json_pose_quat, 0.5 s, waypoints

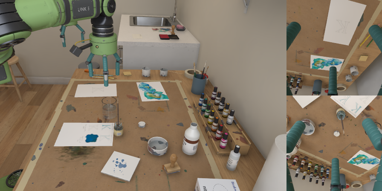R 310 -443 298, 0 0 -100, -41 91 0, 90. L 441 -30 293, 0 0 -100, 0 100 0, 102. Camera -114 -975 622, 66 56 -50, 67 -74 4
{"right": {"position": [0.310, -0.443, 0.298], "rotation": [0.000, 0.209, -0.978, -0.001], "gripper": 0.090}, "left": {"position": [0.441, -0.030, 0.293], "rotation": [0.000, 0.001, -1.000, 0.000], "gripper": 0.102}}

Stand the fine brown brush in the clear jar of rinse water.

{"right": {"position": [0.312, -0.441, 0.242], "rotation": [0.000, 0.414, -0.910, -0.001], "gripper": 0.084}}
